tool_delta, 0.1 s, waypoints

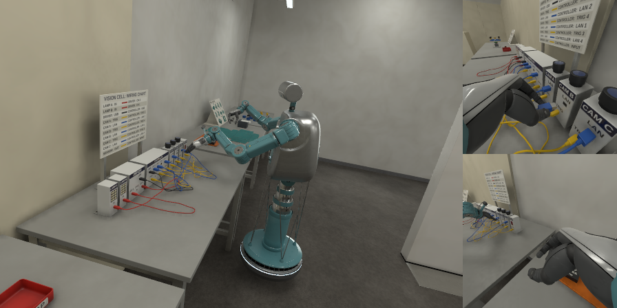R 80 462 2252, 8 75 -66, -99 0 -12, 16, tips 15 25 124, 15 69 125, 7 43 74. L -202 575 1690, -63 75 20, 32 2 95, 2, tips 17 -35 123, 16 -61 125, 7 -45 63. Base. Camera 694, 5 31 95, 99 -14 0

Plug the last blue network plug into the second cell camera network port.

R500500500500500500501t500500500i501500500m500500499 L503498514509499490498t505470485i507531484m500500500 B500500500
